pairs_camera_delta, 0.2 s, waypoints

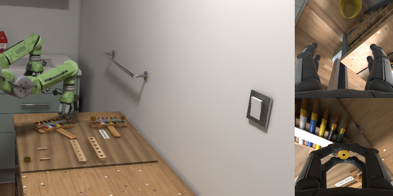R -395 104 1902, -9 96 27, 33 -23 92, 0, tips 18 -4 131, 18 4 131, -18 4 131, -18 -4 131. L -619 -59 2097, -9 96 27, 90 20 -40, 126, tips 18 74 147, 18 -74 147, -18 -74 147, -18 74 147. Base. Camera 701, 9 -96 -27

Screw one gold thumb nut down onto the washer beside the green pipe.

R: position x=+0 y=+1 z=+0 rotation rx=-2.7 ry=+26.8 rz=+7.6 grip=+1 thumb thumb_x=+0 thumb_y=+9 thumb_z=-7 index index_x=+0 index_y=-14 index_z=-11 middle middle_x=+0 middle_y=-14 middle_z=-10 ring ring_x=+0 ring_y=+15 ring_z=-10 | L: position x=+0 y=+0 z=+0 | base forward=+0 left=+0 turn_left=+0.0
